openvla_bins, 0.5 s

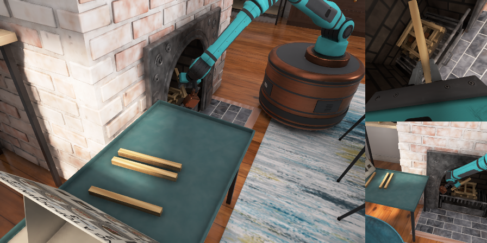R -1 -199 1428, -38 25 89, 92 0 39, 19. Base. Camera 1100, 3 -80 -60

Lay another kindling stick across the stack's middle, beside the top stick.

80 121 197 121 146 197 23 128 128 128
